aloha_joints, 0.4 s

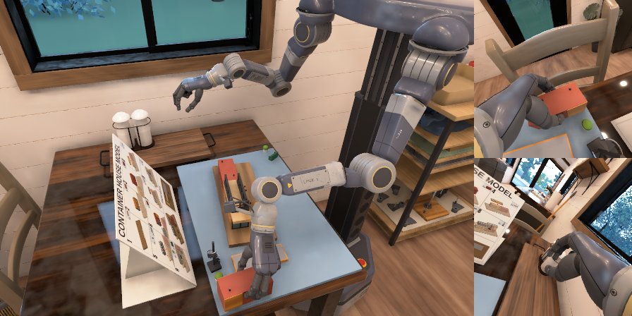R joints 85 32 -79 114 4 -60 33, 521 -369 246, 42 -15 -90, 83 -34 44, 18, tips 15 30 125, 24 64 126, 6 63 126, -10 40 66, -21 39 59. L joints 9 39 -34 53 -20 -72 111, 658 239 70, 38 -9 -92, -22 -98 0, 51, tips 15 -14 124, 23 -80 125, 6 -80 125, -10 -41 57, -21 -41 52. Torso joints 637. Base. Camera 919 585 787, -44 -66 -61, -84 55 1
[0.154, 0.687, -0.594, 0.919, -0.350, -1.265, 1.930, 0.53, 0.015, -0.014, 0.124, 0.023, -0.080, 0.125, 0.006, -0.080, 0.125, -0.010, -0.041, 0.057, -0.021, -0.041, 0.052, 1.484, 0.553, -1.379, 1.983, 0.065, -1.042, 0.574, 0.19, 0.015, 0.030, 0.125, 0.024, 0.064, 0.126, 0.006, 0.063, 0.126, -0.010, 0.040, 0.066, -0.021, 0.039, 0.059, 0.637, 0.000, 0.000, 0.000]

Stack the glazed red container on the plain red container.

[0.168, 0.701, -0.577, 1.019, -0.337, -1.354, 1.863, 0.37, 0.016, -0.037, 0.120, 0.022, -0.068, 0.124, 0.006, -0.068, 0.122, -0.011, -0.042, 0.056, -0.021, -0.041, 0.052, 1.485, 0.553, -1.379, 1.983, 0.064, -1.042, 0.573, 0.19, 0.015, 0.030, 0.125, 0.024, 0.064, 0.126, 0.006, 0.064, 0.126, -0.010, 0.041, 0.066, -0.021, 0.040, 0.059, 0.638, 0.000, 0.000, 0.000]
